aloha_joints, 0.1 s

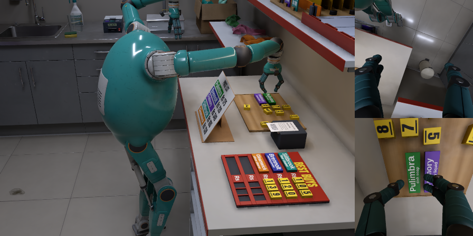R joints 100 33 -81 47 -82 86 49, 622 -132 72, 0 1 -100, -97 26 0, 40, tips 0 -29 146, 12 28 147, -12 28 146. L joints 154 113 -112 127 -59 107 136, 267 365 272, -1 0 -100, -3 100 0, 126, tips 0 75 145, 12 -74 147, -12 -74 147. Torso joints 473. Base. Camera -396 -1658 822, 28 84 -46, 95 -32 -1
[2.684, 1.973, -1.950, 2.215, -1.038, 1.870, 2.377, 1.00, 0.000, 0.075, 0.145, 0.012, -0.074, 0.147, -0.012, -0.074, 0.147, 1.739, 0.576, -1.422, 0.815, -1.428, 1.499, 0.852, 0.32, 0.000, -0.029, 0.146, 0.012, 0.028, 0.147, -0.012, 0.028, 0.146, 0.473, 0.000, 0.000, 0.000]

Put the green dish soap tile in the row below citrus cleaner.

[2.684, 1.973, -1.949, 2.216, -1.038, 1.871, 2.378, 1.00, 0.000, 0.075, 0.145, 0.012, -0.074, 0.147, -0.012, -0.074, 0.147, 1.735, 0.574, -1.423, 0.812, -1.429, 1.494, 0.851, 0.31, 0.000, -0.028, 0.145, 0.012, 0.028, 0.147, -0.012, 0.028, 0.146, 0.473, 0.000, 0.000, 0.000]
